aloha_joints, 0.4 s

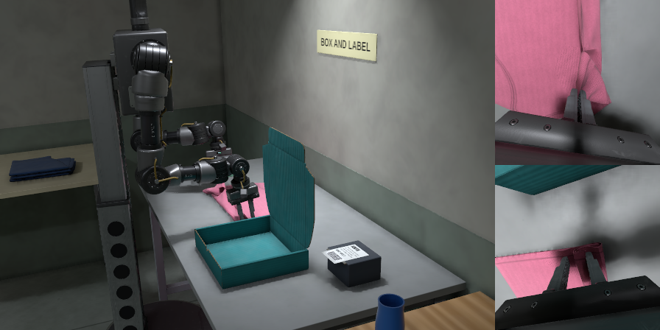R joints -10 3 -13 103 4 -85 92, 366 -200 20, 14 2 -99, -98 -14 -14, 31. L joints -12 -6 -16 113 23 -98 -106, 329 124 74, 4 -22 -97, -99 14 -7, 3. Torso joints 933. Base. Camera 22 -1912 781, 19 93 -30, 98 -22 -4
[-0.212, -0.099, -0.285, 1.974, 0.393, -1.715, -1.850, 0.03, -0.174, 0.050, -0.233, 1.805, 0.069, -1.484, 1.600, 0.29, 0.933, 0.000, 0.000, 0.000]

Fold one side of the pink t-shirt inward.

[-0.105, -0.063, -0.327, 1.836, 0.346, -1.734, -1.838, 0.00, -0.174, 0.049, -0.230, 1.802, 0.068, -1.479, 1.599, 0.29, 0.933, 0.000, 0.000, 0.000]
